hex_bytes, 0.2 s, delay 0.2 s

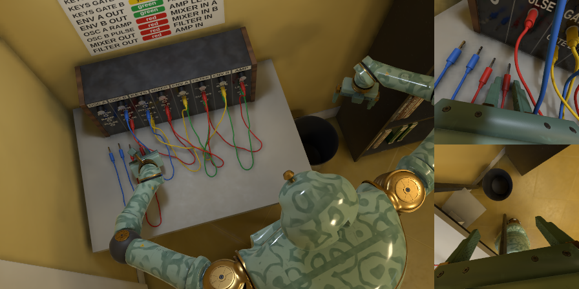R 403 1302 654, 1 100 0, 97 -1 -24, 110. L -359 1411 518, -33 65 68, 90 -1 44, 23. Base. Camera 2227, -5 93 36, 100 6 0

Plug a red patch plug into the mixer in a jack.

8008008008008008000007FB8027E7800800800FFF800800800
